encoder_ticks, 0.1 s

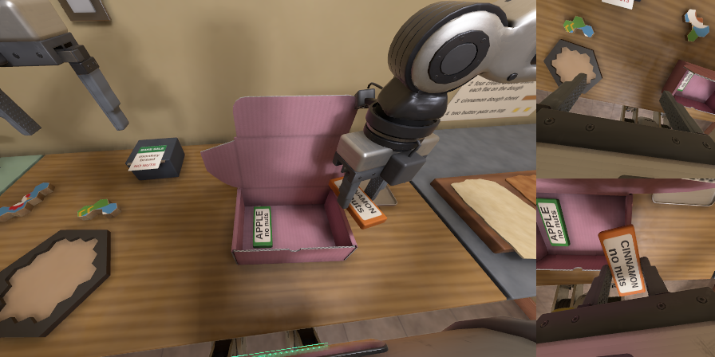R joints 129 53 -114 136 114 -82 64, 284 -181 963, -4 -2 -100, 19 -98 1, 44. L joints 122 55 -91 109 116 -108 57, 369 237 1081, 0 0 -100, 0 -100 0, 110. Torso joints 341. Base. Head -6 48. Camera 118 -8 1213, 66 -7 -74, -11 -99 0
3519,2653,754,3590,3350,1113,2780,44,3439,2677,1012,3283,3371,822,2699,110,341,0,0,2048,1979,2595

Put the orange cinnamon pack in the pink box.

3490,2552,731,3552,3317,1193,2923,41,3439,2677,1012,3283,3372,822,2700,110,341,0,0,2048,1978,2594
